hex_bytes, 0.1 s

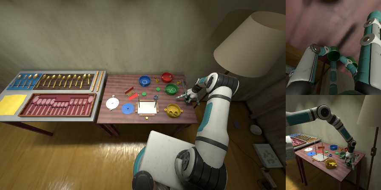R 452 931 545, -9 100 -3, 32 6 95, 36, tips 0 -25 147, 111 -36 131, 16 22 147, -15 20 148, -112 -37 129. Base. Camera 968, 0 84 54, 100 0 0

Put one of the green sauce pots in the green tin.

800800800800800800DFE8008008007E280E811800800800800800800800800800800800800
